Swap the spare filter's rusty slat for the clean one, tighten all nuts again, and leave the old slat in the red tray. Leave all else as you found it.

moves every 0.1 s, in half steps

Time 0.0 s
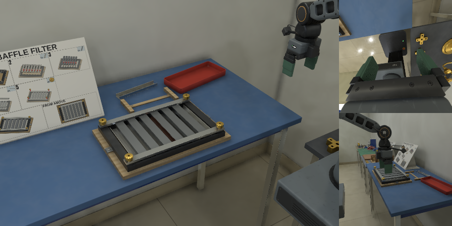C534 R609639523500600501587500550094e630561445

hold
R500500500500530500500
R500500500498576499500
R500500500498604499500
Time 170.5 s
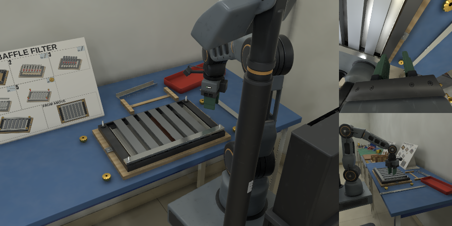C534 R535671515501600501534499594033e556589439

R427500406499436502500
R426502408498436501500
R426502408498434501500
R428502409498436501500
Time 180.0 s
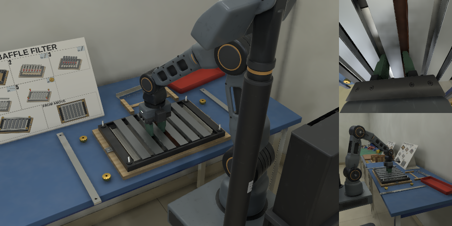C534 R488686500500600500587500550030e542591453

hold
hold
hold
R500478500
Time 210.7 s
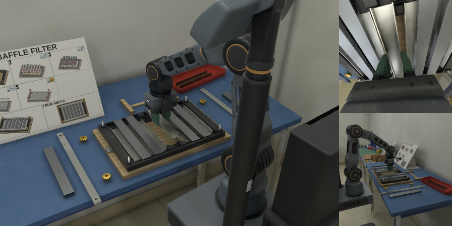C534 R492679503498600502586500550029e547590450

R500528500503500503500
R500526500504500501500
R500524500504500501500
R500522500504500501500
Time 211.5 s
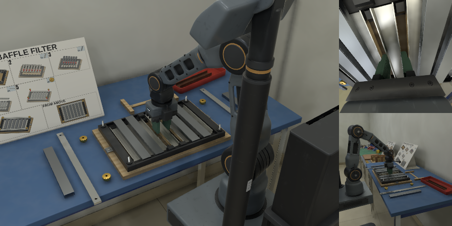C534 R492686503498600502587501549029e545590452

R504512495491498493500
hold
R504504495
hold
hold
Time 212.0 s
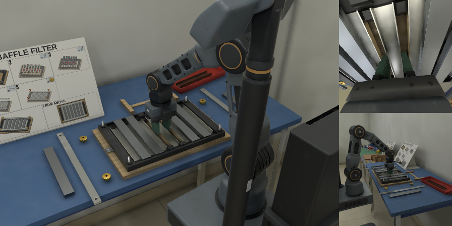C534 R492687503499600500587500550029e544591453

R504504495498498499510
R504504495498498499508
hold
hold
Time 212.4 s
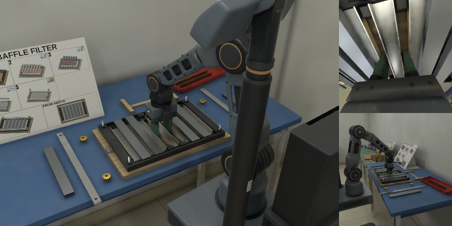C534 R493688502500600499586501550037e544591453

R499488502
R499468502
R503444503500500500505
R509422505
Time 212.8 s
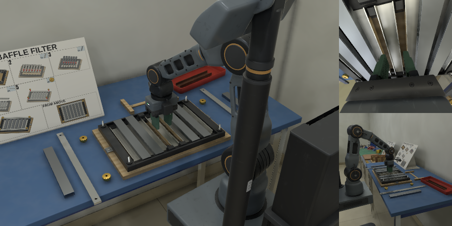C534 R493681502500600499586501550037e546590451

R534428520
R573458544
R601486560
R609498562
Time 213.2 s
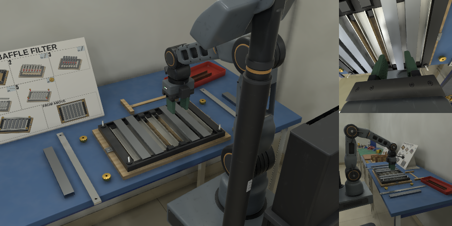C534 R510670512499600499586501550042e552589446

R611502563
R610502565
R610502565
R610502565
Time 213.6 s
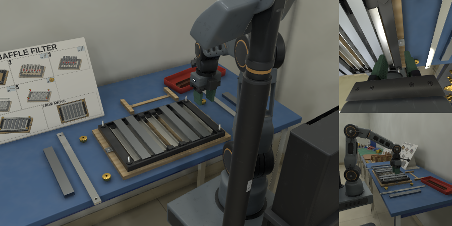C534 R531671524499600499586501550042e553589449

R610502565
R610502565
R610502565
R610504565502500501500
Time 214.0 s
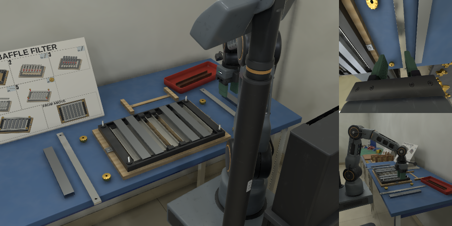C534 R558670540500600499586501550042e555591459

R600516558
R581536546
R551552531
R523558515
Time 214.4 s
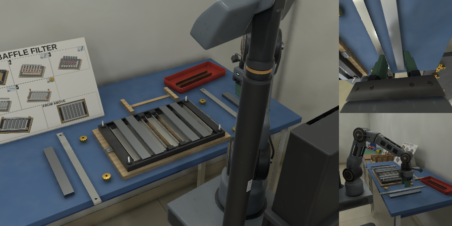C534 R573677548499600499586501550042e560595471

R505546504
R500526500
R500512500
hold
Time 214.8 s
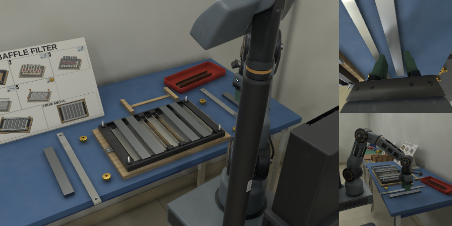C534 R574684549500600500586501550042e561596474

hold
hold
R500512500
R500526500
R500532500
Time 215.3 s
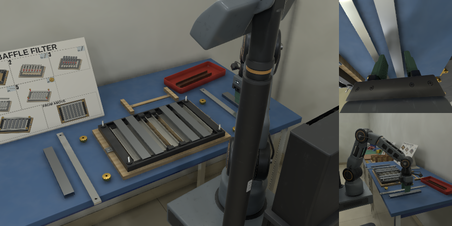C534 R574687549500600500586500550042e561597475

R501532498
R501528498
R500520500
hold
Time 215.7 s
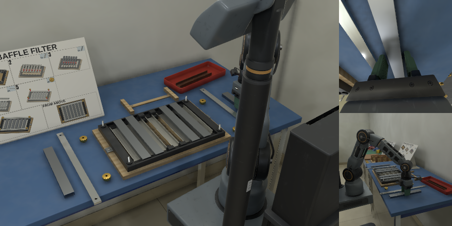C534 R574692549500600500586501550042e562598478

R498502499
R498500499500500500460
R500500500500502500460
R500500500500502500460
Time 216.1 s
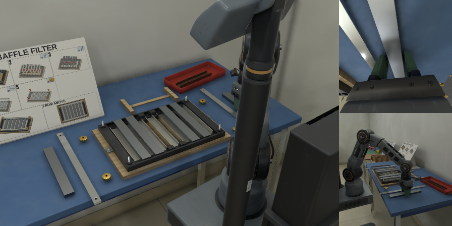C534 R573693549500600500587500550042e562598478

R500500500500500500500
hold
R500500500500500500464
hold
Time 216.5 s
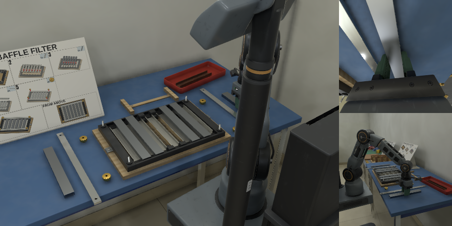C534 R573693549500600500587500550029e562598478

hold
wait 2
R500480500
R500458500
R500432500
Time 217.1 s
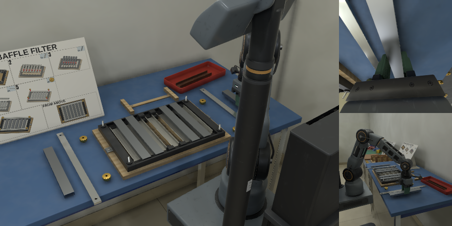C534 R573688549500600500587500550029e561597476

R494416498
R464422481
R430442461502500501500
R407468446
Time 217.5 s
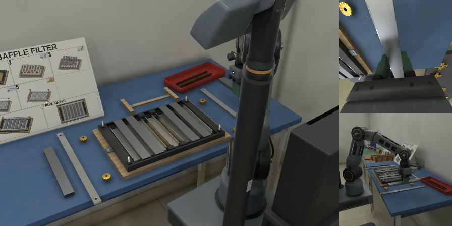C534 R566673544500600501587500550029e558593465

R396490441
R392500440501500502500
R393502438
R393500438501500502500
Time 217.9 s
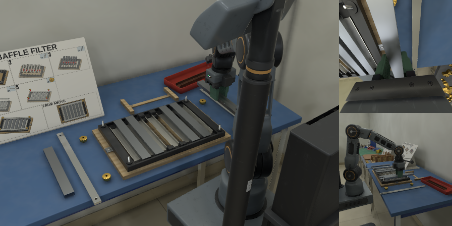C534 R542671531499600502587499550029e554590452

R392500440
R392500440501500502500
R392502440
R392502440501498502500
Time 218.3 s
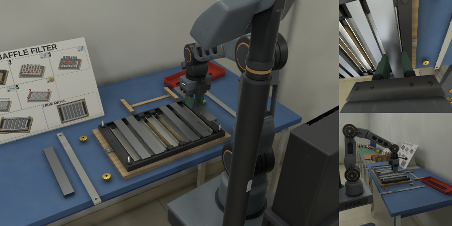C534 R519671518499600504587499550029e554589446

R394502441501498502500
R409514447501500502500
R428530461
R459542478
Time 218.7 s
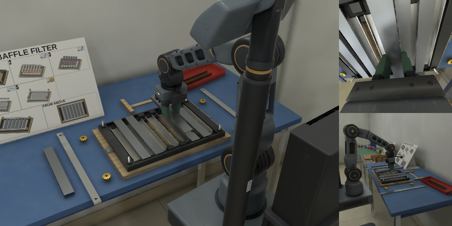C534 R499674507498600505587499550029e551589447

R486546492
R498538499
R500526500
R500518500
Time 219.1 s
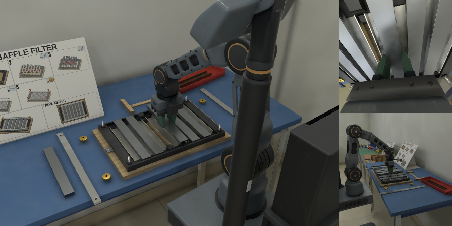C534 R497682506497600505587500550029e548590450

R502516501
R504510495
R507506491
R504508493495500496500
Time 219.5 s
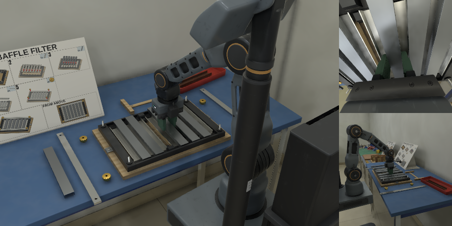C534 R498685505497600505587500550029e548590450

R503514497489500495500
R501512498491498495500
R501506498
hold
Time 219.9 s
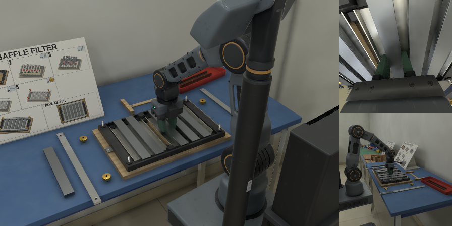C534 R498686505500600500587501550029e546590453

hold
R501504498500500500510
R501504498500500500507
hold
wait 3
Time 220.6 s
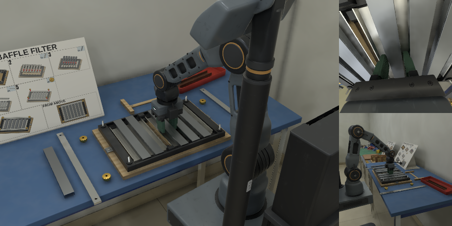C534 R498687505500600500587501550036e546590453

R500488500
R500468500
R494444498500500500505
R485424494
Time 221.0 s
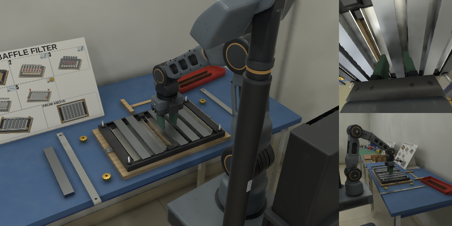C534 R497680505500600500587501550036e548590450

R459432478
R421464455
R395490439
R388500435
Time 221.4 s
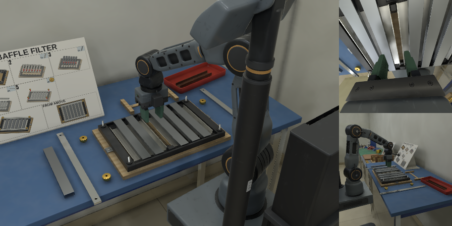C534 R482670496500600500587500550041e546590449

R388502435500500500500
R386502434
R386502434
R386502434
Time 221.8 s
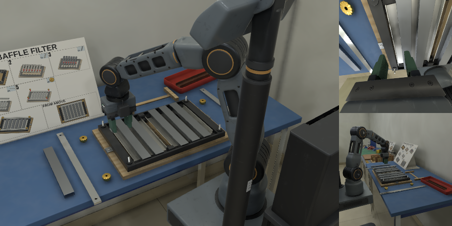C534 R460670483500600500587500550041e532593452

R386502434
R386502434
R386502434
R384502434
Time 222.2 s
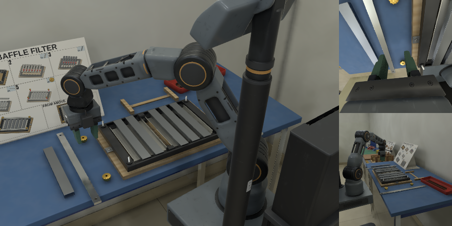C534 R436670469500600500587500550041e513602451

R394514441
R414534451
R443550467
R473558486
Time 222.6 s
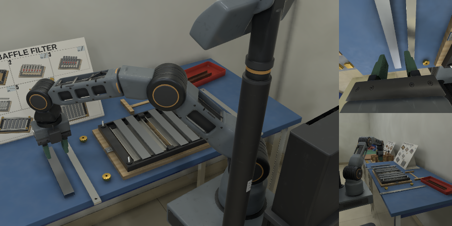C534 R414676456501600500587500550041e498615448

R492548498
R500528500
R502512501
hold
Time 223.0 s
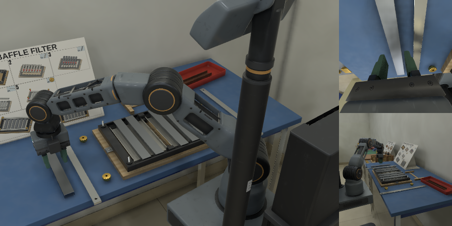C534 R413683456500600500587500550041e496616448

hold
hold
R500512500
R500526500
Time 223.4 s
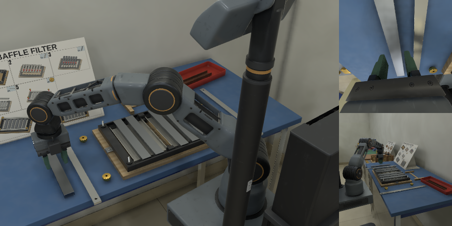C534 R413685456500600500587500550041e496616448

R500534500
R500532500
R500526500
R500520500
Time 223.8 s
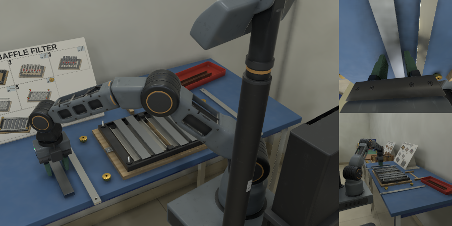C534 R413691456500600500587500550041e495618448

R502512501
hold
hold
R500498500500500500460
hold
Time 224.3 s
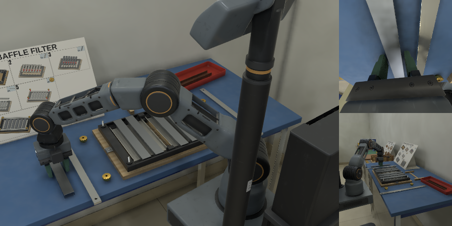C534 R413693456500600500587500550041e494618448

hold
hold
hold
hold
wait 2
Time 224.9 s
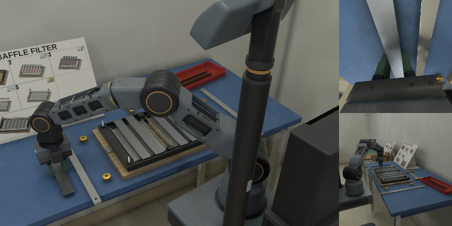C534 R413692456500600500587500550029e494618448

R500480500
R500458500
R499432502
R505416505
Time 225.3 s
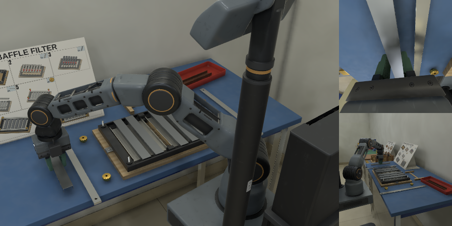C534 R413684456500600500587501550029e496616448

R536422521502500501500
R568442540
R590468555502500501500
R601490560
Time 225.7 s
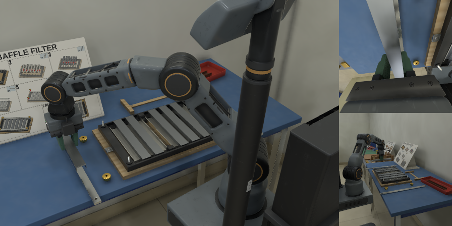C534 R426671464499600501587501550029e509605450

R607498564502500501500
R607500564
R607500564502500499500
R605500563502500499500
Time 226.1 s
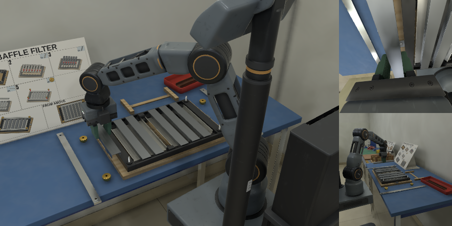C534 R449671477498600502587501550029e527595452

R607500564502500501500
R607500564504500501500
R605500563
R601504560
